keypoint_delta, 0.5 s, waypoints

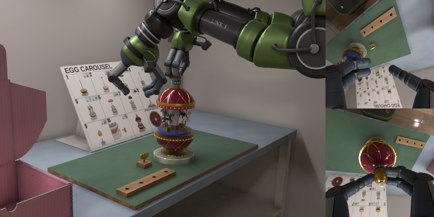R 43 166 1126, -16 99 -2, -38 -8 -92, 18, tips 0 -18 129, 12 18 131, -12 17 131. L -61 181 950, -9 94 33, -97 0 -26, 35, tips 0 27 129, 12 -26 131, -12 -25 130. Base. Camera 422, 1 22 98, 100 -3 0

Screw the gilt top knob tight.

R496498505491501496518500478t500496501i500503500m500503500 L500500500495500499504500501t500500500i500500500m500500500 B500500500
